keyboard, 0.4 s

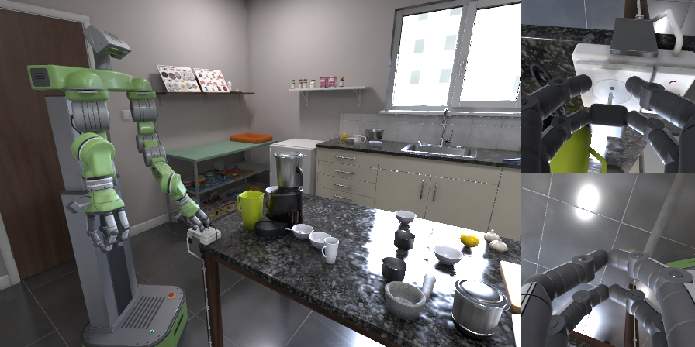R -404 373 643, 11 98 -17, -94 15 31, 0, tips 18 -6 146, 18 7 146, -18 7 146, -18 -6 146. L -277 552 1098, 34 90 28, -78 10 62, 29, tips 18 22 146, 18 -22 147, -18 -25 147, -18 25 147. Base. Camera 628, 0 27 96, 100 1 0

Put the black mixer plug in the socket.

L> f3 s1 middle 0 1 0 ring 0 -2 -1
